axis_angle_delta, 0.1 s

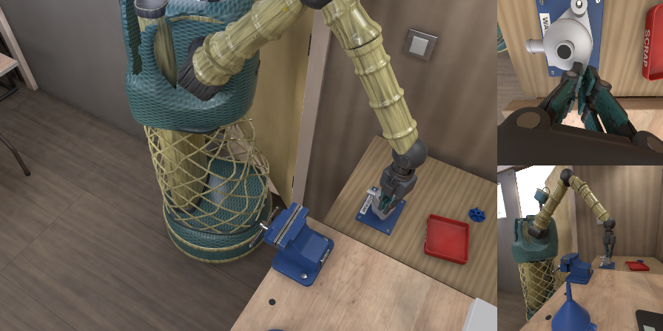R 692 -427 102, 0 -1 -100, 81 -59 0, 6. Base. Camera 468 -1265 1199, -15 62 -77, 97 23 0

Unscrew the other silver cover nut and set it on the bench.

position: 0.0 0.1 0.0; rotation: 0.02 -0.01 1.00 28.0; gripper: 0.0
base: 0.0 0.0 0.0
